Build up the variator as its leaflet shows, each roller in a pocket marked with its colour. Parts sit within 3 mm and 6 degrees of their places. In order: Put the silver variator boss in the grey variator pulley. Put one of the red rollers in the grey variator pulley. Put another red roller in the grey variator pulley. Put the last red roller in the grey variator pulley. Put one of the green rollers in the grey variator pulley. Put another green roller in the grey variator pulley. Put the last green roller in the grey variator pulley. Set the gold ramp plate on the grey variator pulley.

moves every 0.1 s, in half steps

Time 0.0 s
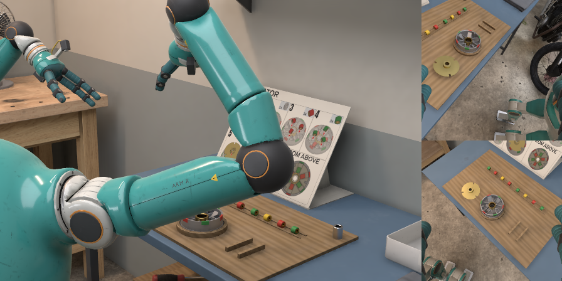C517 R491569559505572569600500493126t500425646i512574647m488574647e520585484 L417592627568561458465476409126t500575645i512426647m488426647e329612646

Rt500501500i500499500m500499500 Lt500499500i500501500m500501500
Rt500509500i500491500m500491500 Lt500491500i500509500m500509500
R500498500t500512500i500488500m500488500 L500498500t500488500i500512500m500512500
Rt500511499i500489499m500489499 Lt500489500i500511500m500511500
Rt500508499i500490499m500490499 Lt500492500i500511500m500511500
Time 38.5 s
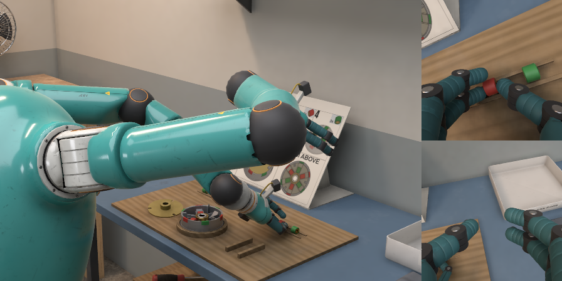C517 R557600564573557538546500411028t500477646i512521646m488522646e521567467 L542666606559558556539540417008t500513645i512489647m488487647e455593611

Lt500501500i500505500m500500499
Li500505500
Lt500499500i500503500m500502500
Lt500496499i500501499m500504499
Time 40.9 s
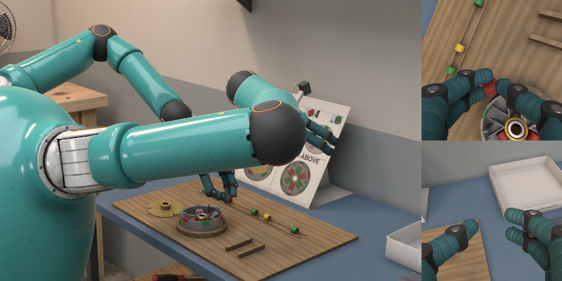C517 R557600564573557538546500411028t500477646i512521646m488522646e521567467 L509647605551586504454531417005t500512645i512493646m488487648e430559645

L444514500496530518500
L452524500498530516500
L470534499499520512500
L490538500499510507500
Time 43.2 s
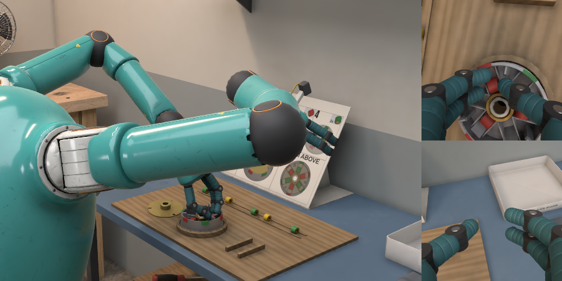C517 R557600564573557538546500411028t500477646i512521646m488522646e521567467 L498658605540591493434524429011t500516646i512491646m488484648e427564650

Li500494501m500498500
Li500495501m500500499
hold
hold
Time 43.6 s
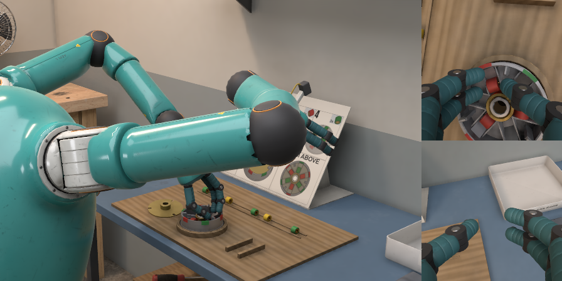C517 R557600564573557538546500411028t500477646i512521646m488522646e521567467 L498658605540591493434524429017t500518646i512484647m488483647e427564650

hold
R495522516498498499500 L500476500500498500500e496480495
R490544533494494498500e515510532 L499450502500494497500e485462496
R483566548489488494500 L496434505496484492500
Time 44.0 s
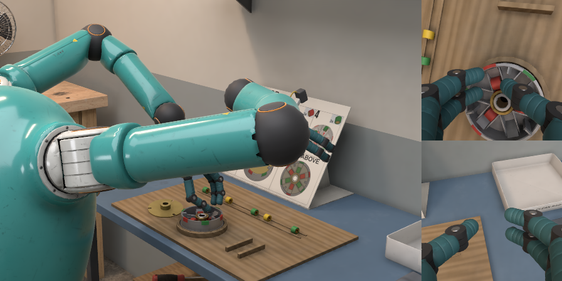C517 R556605567572558538548498412028t500477646i512521646m488522646e523568471 L498652605541591494436524427017t500518646i512484647m488483647e425560649

R481578556486482492500 L490432513494472488500
R479588562483480492500 L483440528495466486500
R481588564482478491500 L478448544497466485500
R478588564482478491500e517540569 L473458555495466484500
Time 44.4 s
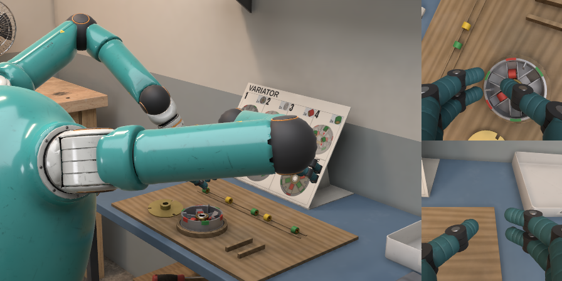C517 R552622580570558541559485421028t500477646i512521646m488522646e528576484 L496639611551586501456527414017t500518646i512484647m488483647e416554653

R478588564482478491500e513540571 L470462558495466484500
R478586564482478491500e509544570 L470464558495468484500
R479590560481480492500e504548569 L472468559495468486500
R483584551483480492500e500544558 L472462559495466486500
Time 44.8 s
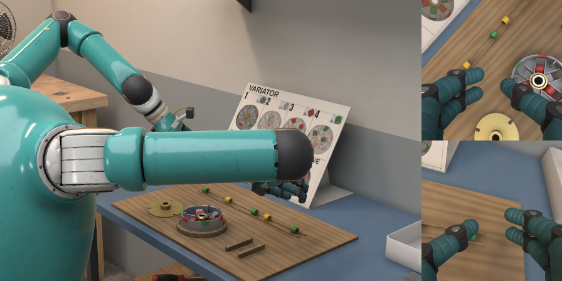C517 R547643595567560544570469436028t500477646i512521646m488522646e530586499 L489630625559579513485527405017t500518646i512484647m488483647e402552659

R486586540485480493500e497544546 L470464558495466486500
R491574521489484494500e496536528 L470464558497466485500
R497550508491490495500 L472462559495466484500
R500530497 L472468559495466484500
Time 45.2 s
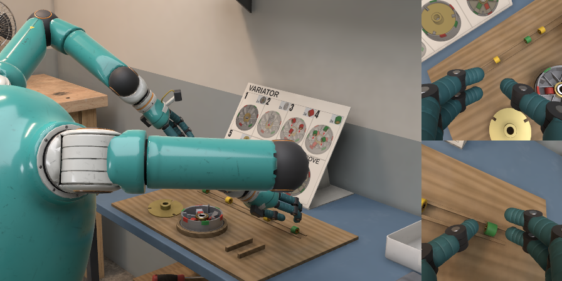C517 R545657599565561545574461446028t500477646i512521646m488522646e530593507 L482622638563573526513524404017t500518646i512484647m488483647e390552663

R500508500498498499500 L472466559497466485500
L473464558497466485500e454496504
L473464558495466486500e456492501
R501500498 L472464559495466486500
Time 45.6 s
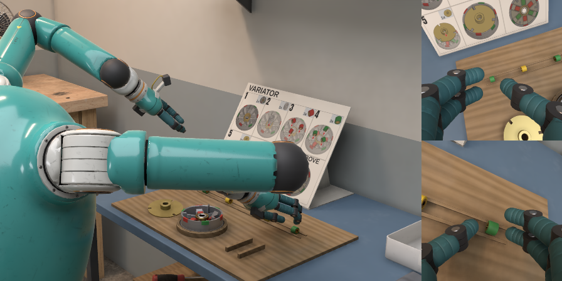C517 R545658599565561546575461446028t500477646i512521646m488522646e530594507 L476615651562567540539518410017t500518646i512484647m488483647e380552664

L472464559495466484500
L472466559495466484500
L472464559497466485500
L473464558497466485500
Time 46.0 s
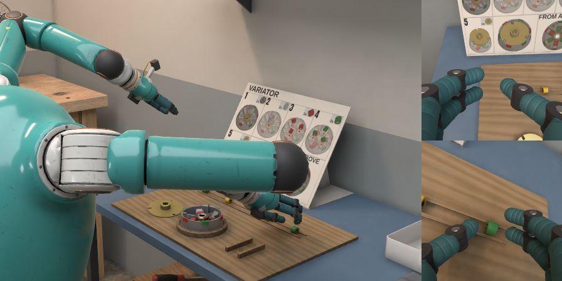C517 R545658599565561546575461446028t500477646i512521646m488522646e530594507 L470607664558561554562510422017t500518646i512484647m488483647e371553664

L474464556495468486500
L474466556495468486500e478496496
L478470548497472488500e484494495
L486482527499482492500
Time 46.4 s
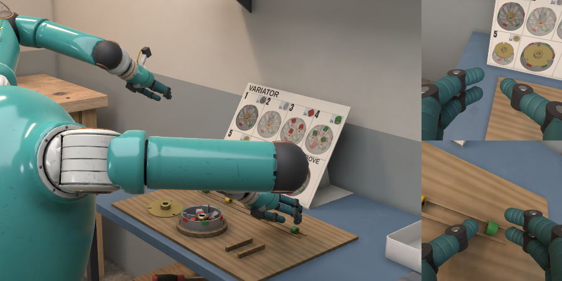C517 R545658599565561546575461446028t500477646i512521646m488522646e530594507 L465601674552558563576502435017t500518646i512484647m488483647e366553663

L495494509
hold
hold
R510510503t500503500i500498500m500497500
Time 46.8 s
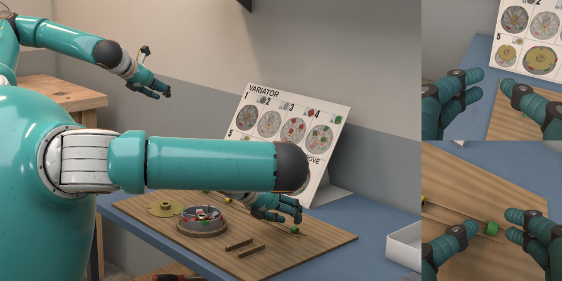C517 R545658599565561546575461446027t500477646i512521646m488522646e530594507 L465600675551557564578500438017t500518646i512484647m488483647e366553663

R520522503t500503499m500498500
R518528504t500502500i500498500m500497500
R510524503t500503500i500498500
R503512502t500499500i500501500m500501500
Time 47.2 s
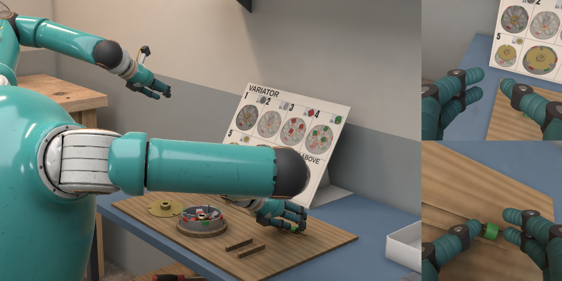C517 R549663600565561546575461446022t500480645i512519646m488519646e529597507 L465600675551557564578501438017t500518646i512484647m488483647e366553663

R500504500t500499500i500499500m500499500
Rt500499500
Ri500499500m500499500
Rt500504500i500497500m500496500
Rt500505500i500496500m500496500
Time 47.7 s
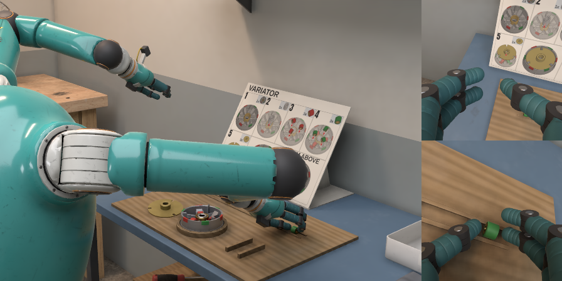C517 R549663600565561546575461446019t500481645i512517646m488517646e529597507 L465600675551557564578501438017t500518646i512484647m488483647e366553663

Rt500505500i500496500m500495500
Rt500505500i500496500m500495500
Rt500505500i500496500m500495500
Rt500505500i500496500m500495500
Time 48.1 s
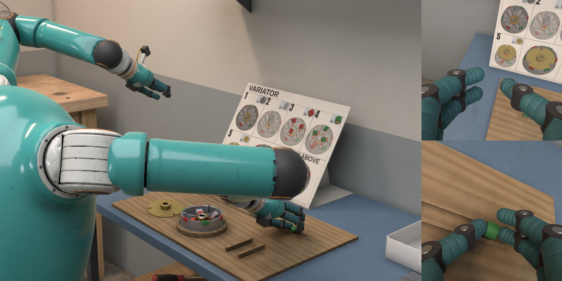C517 R549663600565561546575461446009t500487646i512513646m488513647e529597507 L465600675551557564578501438017t500518646i512484647m488483647e366553663

Rt500499500i500495500m500500499
Ri500495500m500500499
Ri500495500
Ri500495500
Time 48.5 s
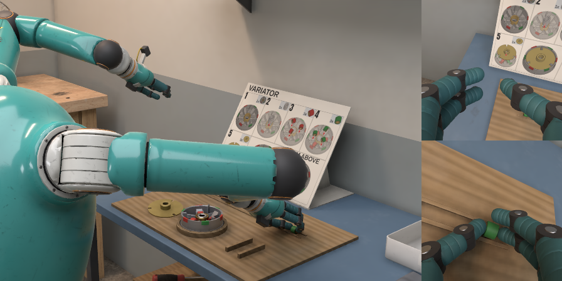C517 R549663600565561546575461446008t500485646i512508647m488513646e529597507 L465600675551557564578501438017t500518646i512484647m488483647e366553663

Rt500503499i500499500m500498500
Rt500504498i500500499
Rt500504499
Rm500497499
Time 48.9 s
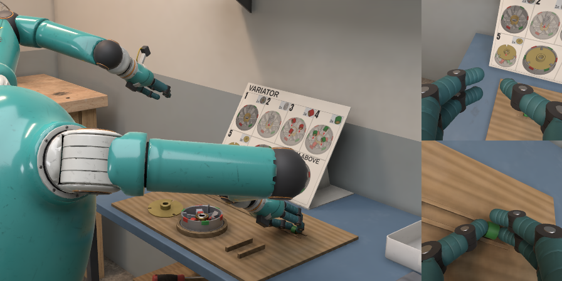C517 R549663600565561546575461446005t500487645i512506646m488514647e529597507 L465600675551557564578501438017t500518646i512484647m488483647e366553663

Rt500502500
hold
hold
R500476500499496502500
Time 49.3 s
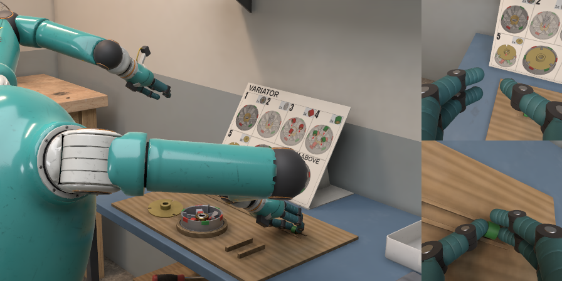C517 R548663599565561546575461446005t500487645i512506646m488513647e529597507 L465600675551557564578501438017t500518646i512484647m488483647e366553663

R500454500495490504500
R494438501489480504500
R482438501485472506500
R463450502484470508500
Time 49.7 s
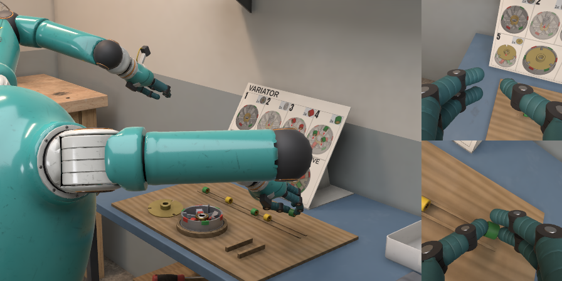C517 R546650600555567550583460462005t500487645i512506646m488513647e530587503 L465600675551557564578501438017t500518646i512484647m488483647e366553663

R445468503484468508500e498450493
R435482502484468508500
R432488503484470508500
R432496503482470506500
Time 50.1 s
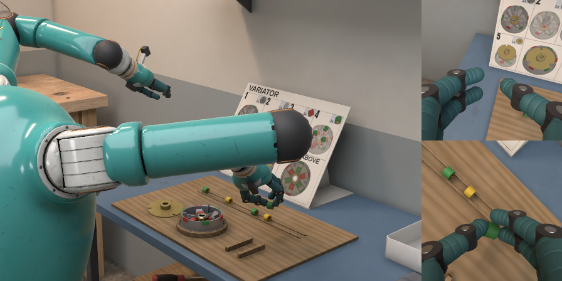C517 R531647600539575553591461488005t500487645i512506646m488513647e530578502 L465600675551557564578501438017t500518646i512484647m488483647e366553663

R431498504482468506500
R431500504484468508500
R432498506484470508500
R432500506484470508500
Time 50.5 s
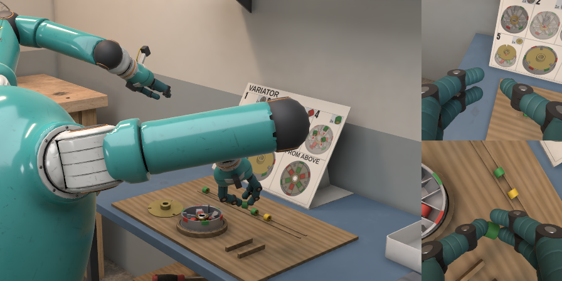C517 R516647601524583550593466514005t500487645i512506646m488513647e529574505 L465600675551557564578501438017t500518646i512484647m488483647e366553663

R431500504484468508500
R431500504482468506500e492476529
R431502504482470506500
R432506506484470508500
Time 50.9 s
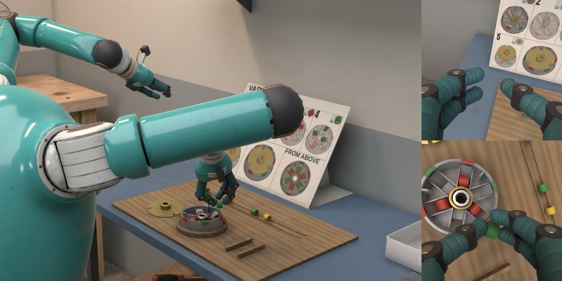C517 R501647601509590543588473539005t500487645i512506646m488513647e527570512 L465600675551557564578501438017t500518646i512484647m488483647e366553663

R438516505484472508500
R461524505489480504500
R483532502496490502500m500496498
R496524499 L500500500
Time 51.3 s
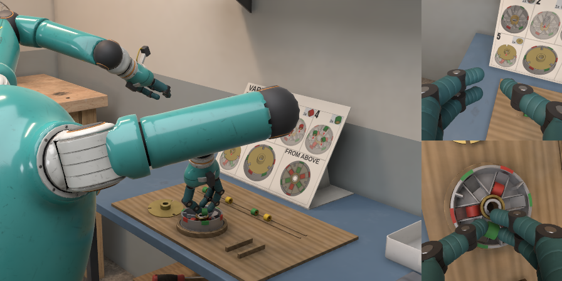C517 R493653602501593538583478551005t500487645i512506646m488513647e526572518 L465600675551557564578501438017t500518646i512484647m488483647e366553663

hold
hold
hold
R498506499
R498512499500498500500
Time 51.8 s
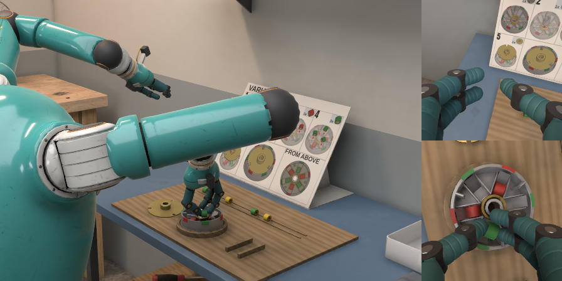C517 R493653602501592538583478551005t500487645i512506646m488513646e526573518 L465600675551557564578501438017t500518646i512484647m488483647e366553663

R498514499500496500500
R500510500
R500506500500498500500
hold
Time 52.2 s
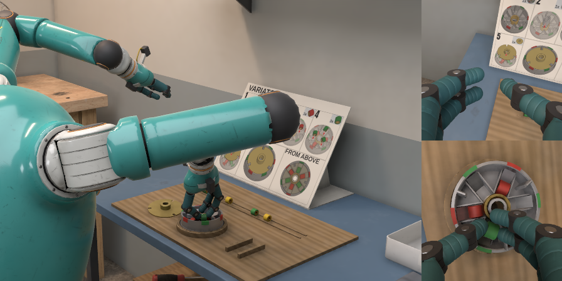C517 R493656602500592538582478553005t500487645i512506646m488513646e527574519 L465600675551557564578501438017t500518646i512484647m488483647e366553663

hold
hold
Rt500501500m500498500
Rt500501500m500499500
Rt500499500i500502500m500502500
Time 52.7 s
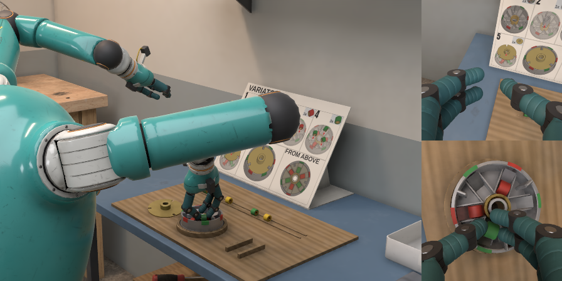C517 R493656602500593538582478553006t500487646i512506646m488513647e527574519 L465600675551557564578501438017t500518646i512484647m488483647e366553663

Rt500497500i500503500m500503500
Rt500496499i500505500m500504499
Rt500497500i500506501m500503500
Rt500498500i500506501m500501500
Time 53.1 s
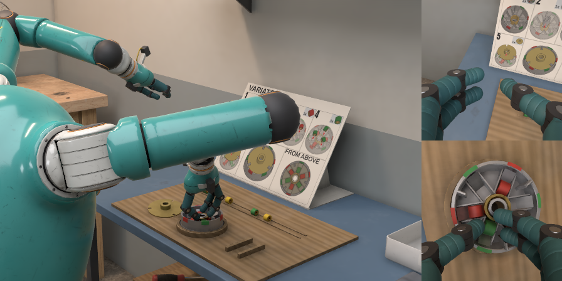C517 R493656602500593538582478553012t500484645i512510646m488516646e527574519 L465600675551557564578501438017t500518646i512484647m488483647e366553663

Ri500505500
Ri500503500m500499500
Ri500502500
hold
hold
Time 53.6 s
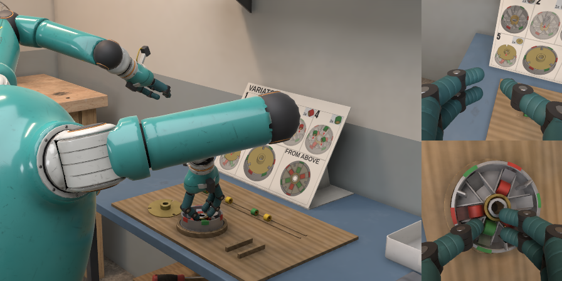C517 R493656602500593538582478553016t500483646i512516646m488516646e527574518 L465600675551557564578501438017t500518646i512484647m488483647e366553663

R500480503503506500500
R504462505507514498500
R517464514511522496500e498480496
R530478523514528495500
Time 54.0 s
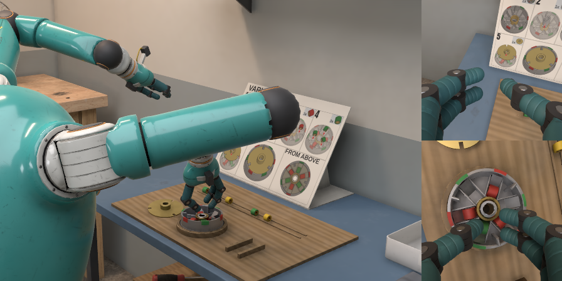C517 R495650603505591542586475544017t500483646i512516646m488516646e526571518 L465600675551557564578501438017t500518646i512484647m488483647e366553663

R537490531515532494500
R538494532516532492500
R538500532516532492500
R538500532518532494500
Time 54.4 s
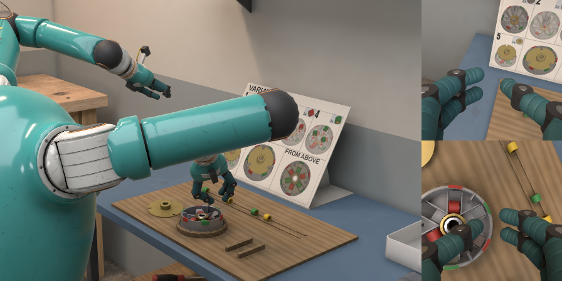C517 R503648610520585549593467519017t500483646i512516646m488516646e526574520 L465600675551557564578501438017t500518646i512484647m488483647e366553663

R538500532518534494500
R539502531516534492500
R538502532516532492500
R538502532516532492500e491520531
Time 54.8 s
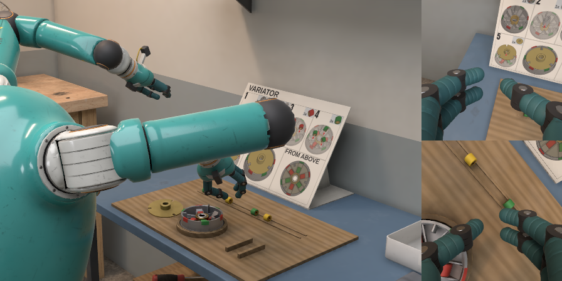C517 R512648617536577552592462492017t500483646i512516646m488516646e525579525 L465600675551557564578501438017t500518646i512484647m488483647e366553663

R538506532518532494500e489522534
R535510533518532494500
R533520529516532492500
R527528524516532492500
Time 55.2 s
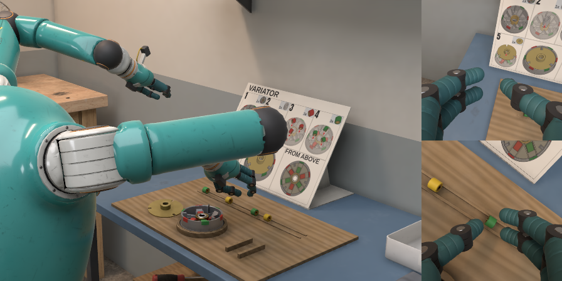C517 R520651624552569550585461465017t500483646i512516646m488516646e523585533 L465600675551557564578501438017t500518646i512484647m488483647e366553663

R515538514515530494500
R504540505512526494500
R499526502508516496500
R499508502504506498500
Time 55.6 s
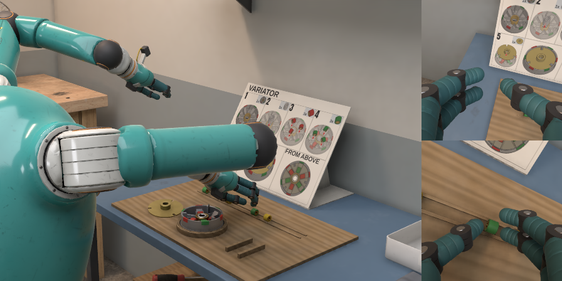C517 R522658626563563545576462447017t500483646i512516646m488516646e519594539 L465600676551557564578501438017t500518646i512484647m488483647e366553663

R501500498
hold
R501502498t500497500i500503500m500503500
R509512502
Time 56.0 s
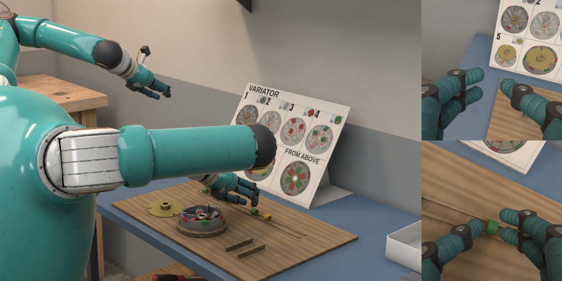C517 R522658626564563545575462447018t500482646i512517646m488517646e519594539 L465600675551557564578501438017t500518646i512484647m488483647e366553663

R517524501t500498500
R514528501
R509524502
R503514502
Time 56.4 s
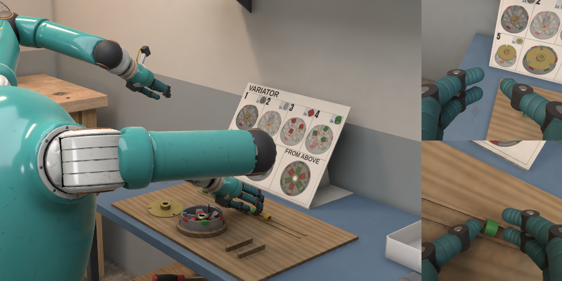C517 R525663626564562545575462447022t500480645i512519646m488519646e519597538 L465600675551557564578501438017t500518646i512484647m488483647e366553663

hold
hold
hold
Rt500504500i500496500m500496500
hold
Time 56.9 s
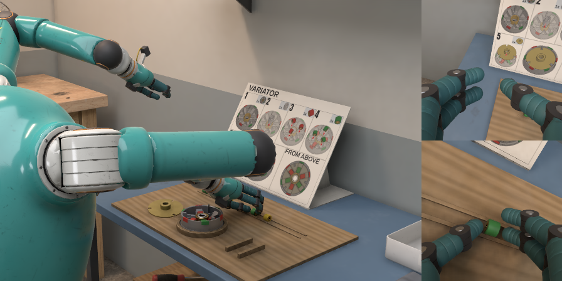C517 R525663626564562545576462447017t500483645i512517646m488517646e519598538 L465600675551557564578501438017t500518646i512484647m488483647e366553663

R501504498t500504500i500496500m500496500
Rt500504500i500496500m500495500
Rt500504500i500496500
Rt500504500i500496500m500495500
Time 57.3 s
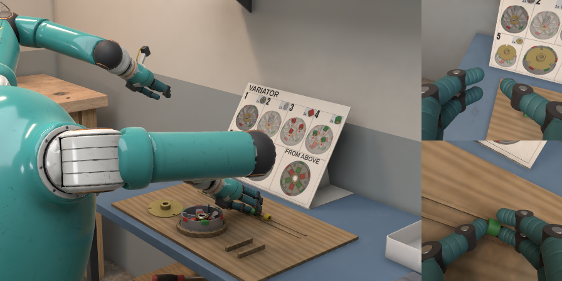C517 R525664626564563545575462447009t500487645i512513646m488514647e519598538 L465600675551557564578501438017t500518646i512484647m488483647e366553663

Rt500499500i500496500m500501500
Ri500496500m500500499
Ri500496500
Ri500496500
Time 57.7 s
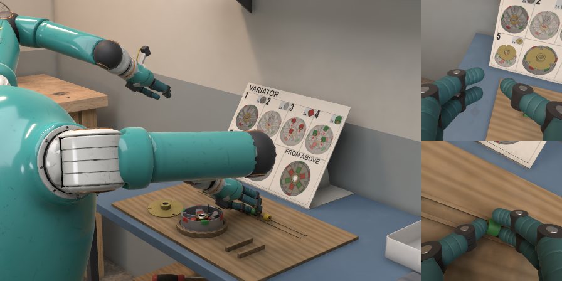C517 R525664626564563545575462447007t500487645i512508646m488514646e519598538 L465600675551557564578501438017t500518646i512484647m488483647e366553663

Ri500496500
Rt500502499i500499499m500498499
hold
Rm500498500
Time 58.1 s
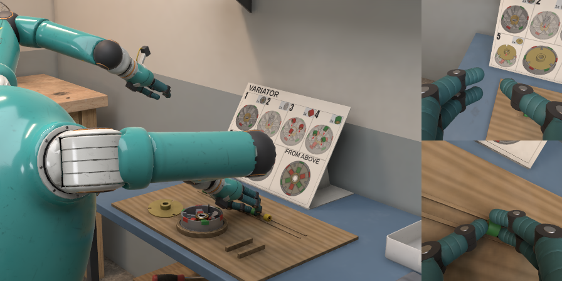C517 R525664626564563545575462447006t500487645i512506645m488514646e519598538 L465600675551557564578501438017t500518646i512484647m488483647e366553663

Rt500502500
hold
hold
R500478500499500502500
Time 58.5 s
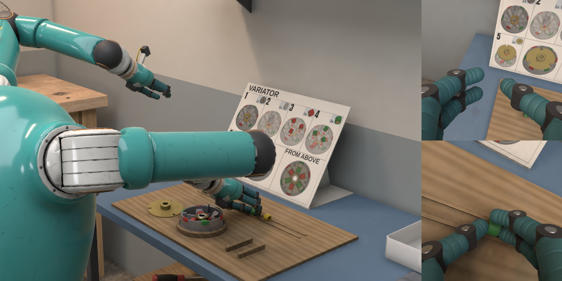C517 R525663626563563545576462447005t500488645i512506645m488514647e519598538 L465600675551557564578501438017t500518646i512484647m488483647e366553663

R500454500495500506500m500497499
R492434497490502513500
R479428491484502521500
R453440479482502524500
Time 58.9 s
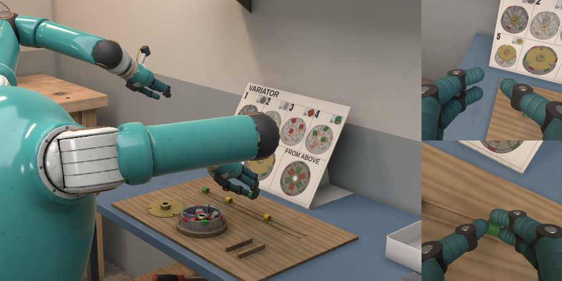C517 R522650625556573539579466449005t500488645i512506645m488514647e520589537 L465600675551557564578501438017t500518646i512484647m488483647e366553663

R432462467480502525500
R421484461479502524500
R418494462480504525500e491482511
R423506465482504524500
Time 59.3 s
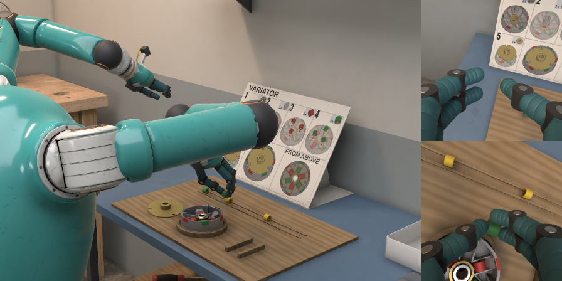C517 R507647617544585528583473452005t500488645i512506645m488514647e520583538 L465600675551557564578501438017t500518646i512484647m488483647e366553663

R435514470484502521500
R459528481489500514500
R484530495495500506500
R497522498
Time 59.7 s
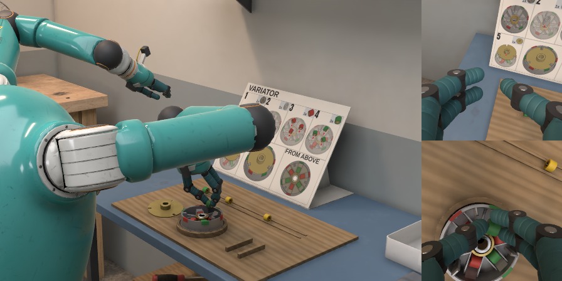C517 R497652613535591520586477454005t500488645i512506645m488514647e518585540 L465600675551557564578501438017t500518646i512484647m488483647e366553663

R500508500
hold
hold
R500506500
R500512500498502499500
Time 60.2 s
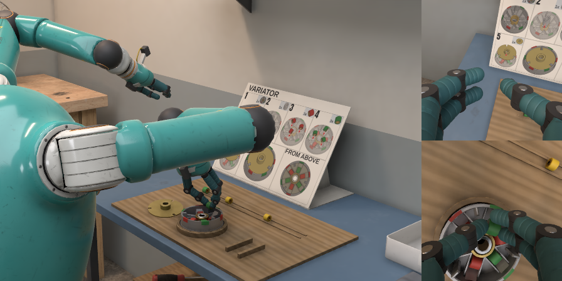C517 R497652613535591521586477454005t500488645i512506645m488514647e518586540 L465600675551557564578501438017t500518646i512484647m488483647e366553663

R502514501
R502510501
R500506500
hold
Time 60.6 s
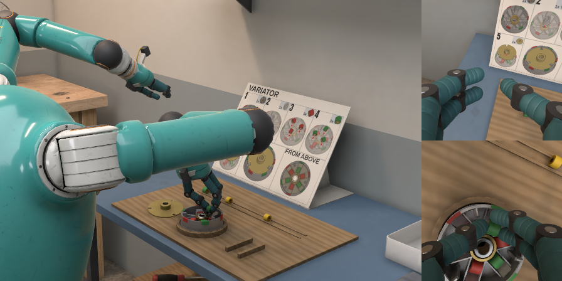C517 R497655613536591520585477453005t500488645i512506645m488514647e518587541 L465600675551557564578501438017t500518646i512484647m488483647e366553663

hold
Rm500498499
R500502500500502500500t500501500m500499500
Rt500499500i500501500m500501500
R500500500t500498500i500503500m500502500
